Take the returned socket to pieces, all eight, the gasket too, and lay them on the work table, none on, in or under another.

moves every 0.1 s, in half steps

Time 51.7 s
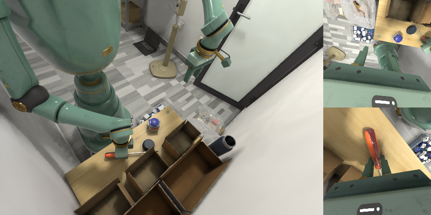C555 R493676299502599486486514598021e423610322 L557606363500600500423500436050e548537434

R489426510 L447464456
R480402522 L433454446
R477386527 L426450440
R479384528502500500500 L432452444
R492404531507506498500 L445462455
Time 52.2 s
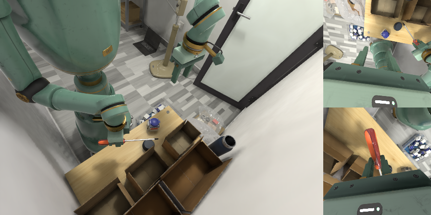C555 R489649305504599488486513598021e420612332 L539594349501600500423501436050e544529421

R509432539515516491500 L461474467
R534464560533532484500e540498555 L478486482
R554488582549546479500e527496525
R562492590558554482500e515498506
R560484589564556485500e505500495
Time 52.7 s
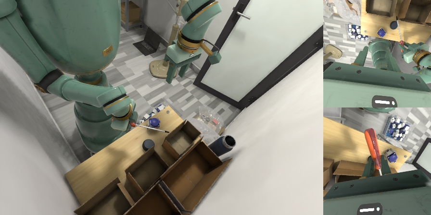C555 R500642324520596521523475594021e428612343 L535591345500600500423500436050e542526417

R557474586567556488500e500500490
R554468580567556494500e501500502
R554462573572556500500e503500503
R551458566575554504500e497500495
R550454556578554511500e498500500
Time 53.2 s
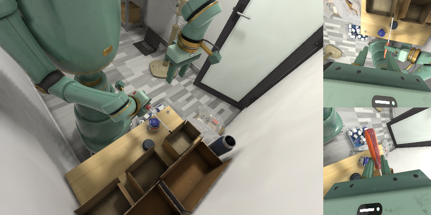C555 R515633344543569558560430538021e429612342 L535591345500600500423500436050e542526417

R548450547579552516500e499500504
R547450536582550518500e495502495
R546452524583546521500e494502499
R543454509585544523500e498500501
R544456499588542528500e496500499
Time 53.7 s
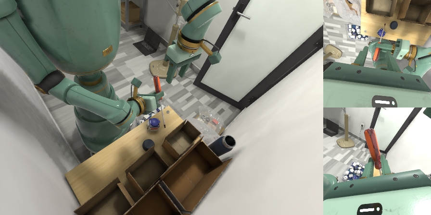C555 R528620350564528572573447456021e429612342 L535591345500600500423500436050e542526417

R542462488591538531500e498500501
R538468479587534530500e499500504
R528480478565526522500e496500499
R516490484542516515500e496500499
R508494492521508505500
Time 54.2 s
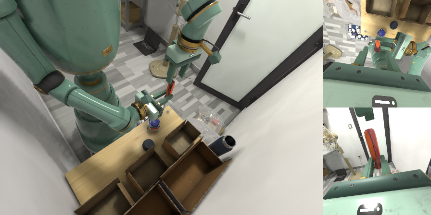C555 R535615346577501564564499423021e428612342 L535591345500600500423500436050e542526417

R502498499508502502500
hold
R498498500500500500500
hold
hold
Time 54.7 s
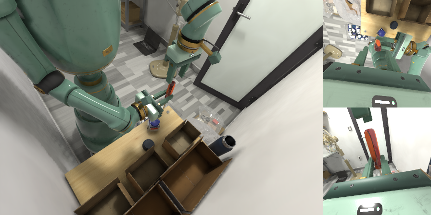C555 R535614346577500563563500423021e428612342 L535591345500600500423500436050e542526417

L500508500500506500500
L500522500500510500500
L500540498500516500500
L500556498500518500500
L499566498500514500500
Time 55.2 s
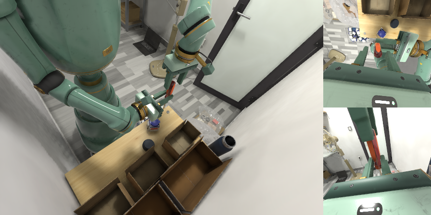C555 R535614346577500563563500423021e428612342 L536601345500600500416500446050e542532416

L498566500500508500500
L500550500
L500534502
hold
L500504502
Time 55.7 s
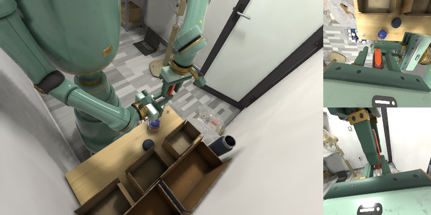C555 R535614346577500563563500423021e428612342 L536611345500600500415500448050e541540415

L500498500
L500498500500500500460
L500498500500500500460
L500498500500500500460
L501498502500500500477
hold
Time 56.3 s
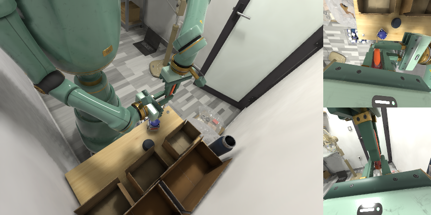C555 R535614346577500563563500423021e428612342 L535611345500600500415500448023e541540415

L500500500
R498500500
hold
hold
R500498502500500500532
hold
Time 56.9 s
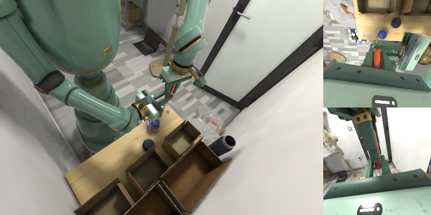C555 R536615346577500563563500423023e428612342 L536611345500600500415500448023e541540415

hold
R498498500
hold
hold
R495500497
R488500491
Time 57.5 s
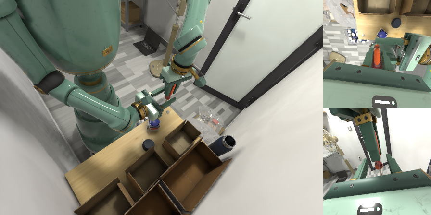C555 R535614346577500563563500423053e428612342 L536611345500600500415500448023e541540415

R472502479
R455506466500502500500
R447522464497510505500
R446550470492520515500e440500526
R451576483490528522500e441496555
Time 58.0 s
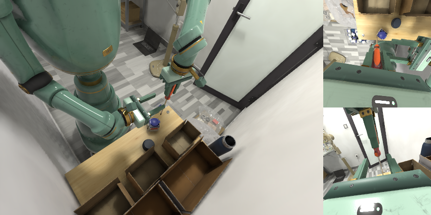C555 R524620338582506557557501418053e416613342 L536611345500600500415500448023e541540415

R454594493489536528500e438492567
R457604498486542532528e433488555 L496500501
R457610498485542533500e434484541 L489502501
R465612500486538530500e453486523 L479506501
R483612502488530524500e483494510 L467510502
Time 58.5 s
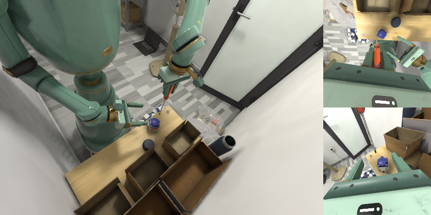C555 R512648337590535524525502403081e401610354 L533612345500600500415500448023e541541415

R505608503492518515500e512506484 L467510502
R525600506496508507500e539512468 L475508502
R530584505499504504500 L483506502500500500500
R522554503
R514530503
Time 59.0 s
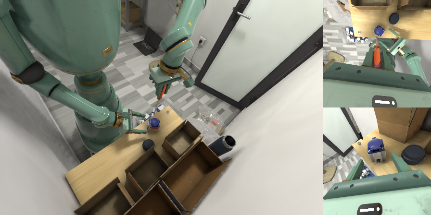C555 R517671338590542514516500401081e409612349 L527614345500600500415500448023e541541414

R506512501
hold
hold
L500498500
hold
hold
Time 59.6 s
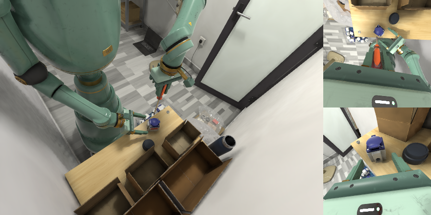C555 R518673338589542514516500401081e411612349 L528614345500600500415500448023e541541414

hold
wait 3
R506502501 L497500489
R516506502 L493502478
R530510503 L491504463
R542512504e542504488 L490508450
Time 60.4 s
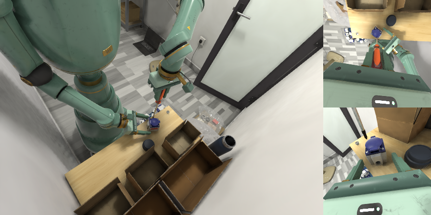C555 R523675338590542514516500401081e415612349 L526615339500600500415500448023e538542410

R546510507e542502480 L490508456
R542508506e540500479 L493504469
R530506503e530500487 L497500487
R517502504e518500494
R508500502 L498498500
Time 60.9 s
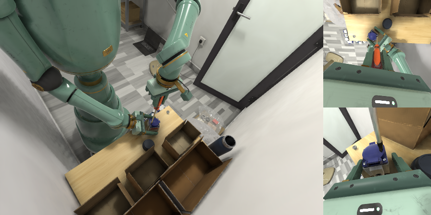C555 R531676340590542514516500401081e424613345 L525616334500600500415500448023e534544403

hold
hold
R498500501500500500460
R498500501500500500460
R500498500500500500460
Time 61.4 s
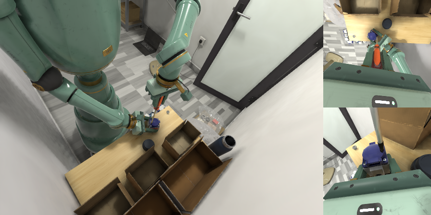C555 R531676340590542514516500401052e424612345 L525616334500600500415500448023e534544403

R500498500500500500490
R500498500500500500490
R500500502500500500490
hold
hold
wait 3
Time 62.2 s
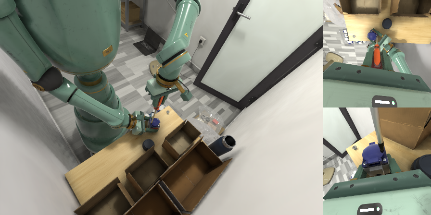C555 R531676340590542514516500401052e424612345 L525616334500600500415500448023e534544403

L500500500500520500500
L500500500500544500500
L500500500500572500500
L500500502498594500500
L500500502498604500500
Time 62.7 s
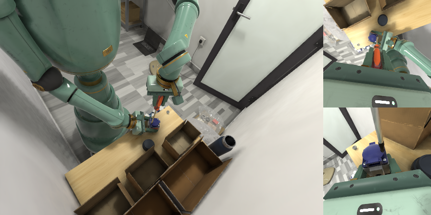C555 R531676340590542514516500401052e424612345 L525616334500600500400500496023e534547404

L500500500500606500500
L500502500500602500500e496512499
L498502500500602500500
L498502500498602500500
L500500500498602500500
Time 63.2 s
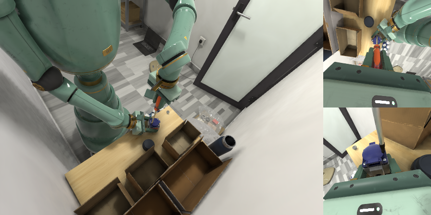C555 R531676340590542514516500401052e425612345 L525617333500600500441500581023e533552405

L500500502498602500500
L500500502500604500500
L500500500500606500500
L500502500498606500500
L500502500498604500500
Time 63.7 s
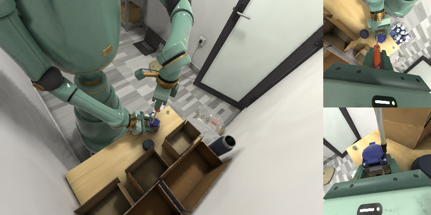C555 R531676340590542515516500401052e425612345 L525618334500600500534500594023e532557405

L500500500498602500500
L498500500498602500500
L498502501500598500500
L500500502500582500500
L500500500498560500500
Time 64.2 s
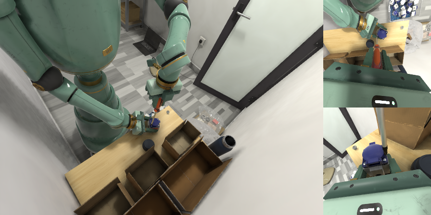C555 R531676340590542514516500401052e425612345 L525618334500600500595500533023e530561406

L500500500498532500500
hold
hold
hold
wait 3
L499500506
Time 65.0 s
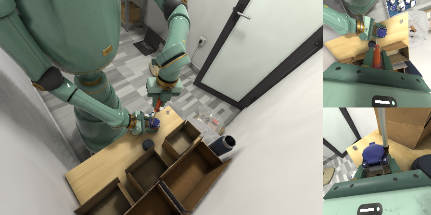C555 R531676340590542514516500401052e425612345 L525618334500600500598500519023e530562406

L500502510
hold
L500502502
L498500500
hold
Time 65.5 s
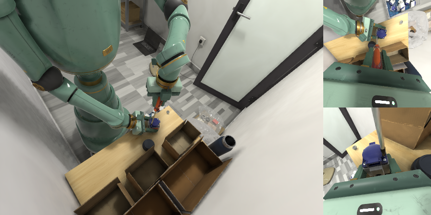C555 R531676340590542514516500401052e425612345 L525619335500600500598500519023e531562407

hold
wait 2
L501502502
L501508502
L502512500
L500514500
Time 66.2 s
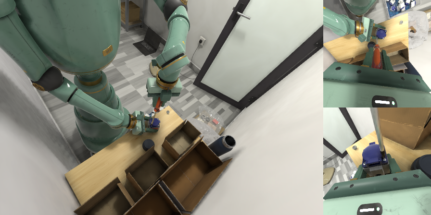C555 R531676340590542514516500401052e425612345 L526620335500600500598500519023e531563407

L500514500
L500514500
L500510502500500498500
hold
hold
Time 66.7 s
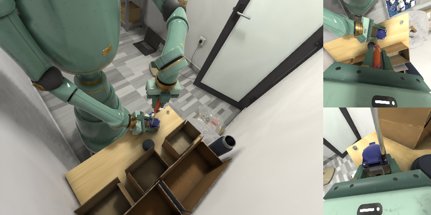C555 R531676340590542515516500401052e425612345 L525622335500600500598500519023e530564407

hold
L501500502
L501492502
L502492500
hold
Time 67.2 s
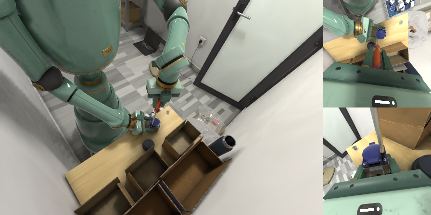C555 R531676340590542515516500401052e425612345 L526621335500600500598500519023e530563407

L498500500
L500502500
L500508502
L500512502
L500512502
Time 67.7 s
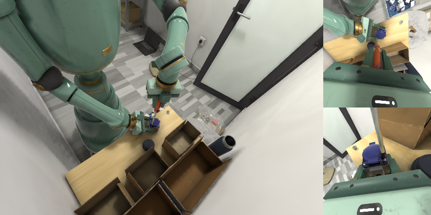C555 R531676340590542515516500401052e425612345 L526622335500600500598500519023e530564407

hold
hold
L500496502
L500482502
L500482500
L500490500
